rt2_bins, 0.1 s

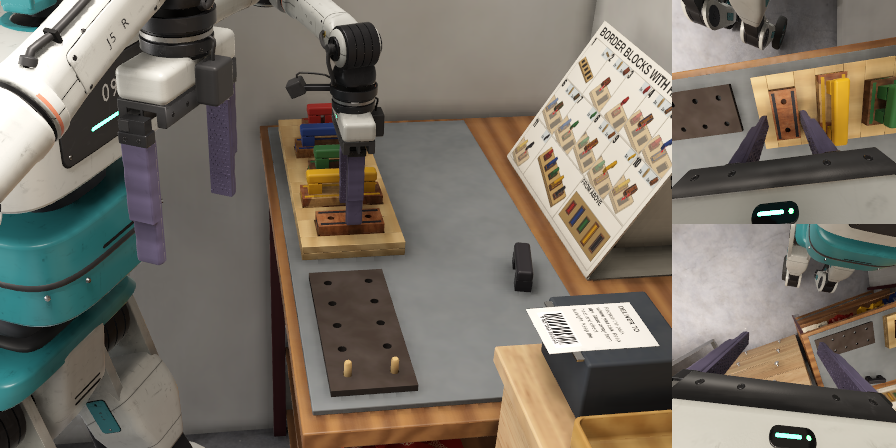R 334 -164 1154, 0 0 -100, 0 100 0, 128. L 309 358 892, 0 0 -100, -48 88 0, 59. Base. Camera 735 -833 1591, -31 81 -50, 93 36 2

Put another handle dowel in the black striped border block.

0 128 128 128 128 128 128 0 132 117 132 128 128 128 137 128 128 128
